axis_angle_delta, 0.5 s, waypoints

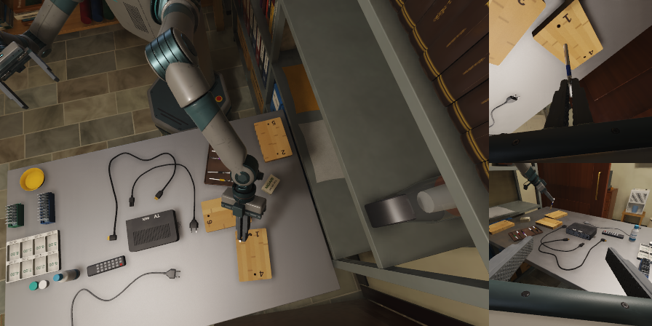R 570 -34 269, 25 94 -23, 95 -28 -13, 128. L 637 807 163, 59 30 -75, -17 95 25, 7. Base. Camera 652 824 1053, -25 -14 -96, -49 87 0

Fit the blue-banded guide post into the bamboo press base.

right position: 0.0 0.0 0.0
left position: 6.1 7.4 -2.0; rotation: -0.19 -0.79 0.59 26.0; gripper: 0.0
base: 0.0 0.0 0.0
